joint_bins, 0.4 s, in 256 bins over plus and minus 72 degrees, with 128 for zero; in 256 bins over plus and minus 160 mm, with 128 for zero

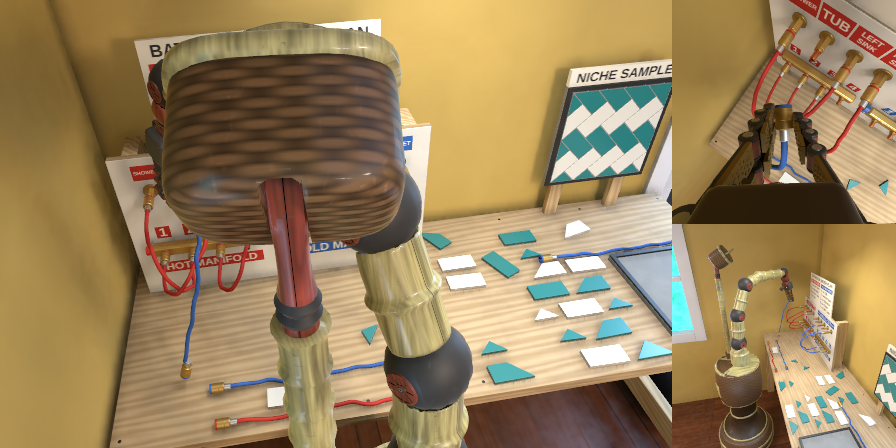R joints -24 5 9 77 0 66 -1, 619 259 450, 36 15 -92, 41 -91 1, 22. Torso joints 176. Base. Camera -318 268 1057, 73 -27 -62, -37 -93 -3

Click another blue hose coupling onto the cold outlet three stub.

126 129 127 126 127 129 130 2 128 128 128 128
